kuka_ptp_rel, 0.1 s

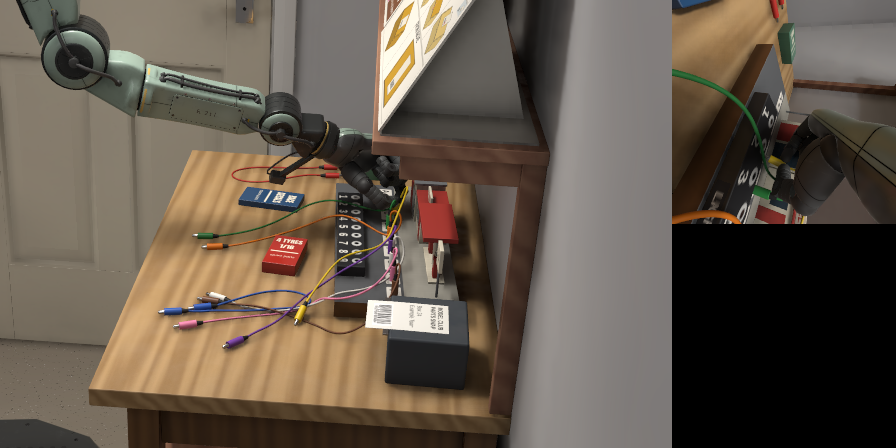R joints -2 13 64 14 -16 -83, 749 6 61, 65 -49 -58, 60 80 0, 0, tips 22 42 129, 25 65 132, 8 54 76, -14 52 68. Torso joints 794. Camera 402 -1720 866, 12 89 -44, 99 -11 5

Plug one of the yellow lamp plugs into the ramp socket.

PTP_REL {A1 0.00, A2 -0.04, A3 -0.12, A4 0.13, A5 0.14, A6 -0.13}
GRIP(0.1)
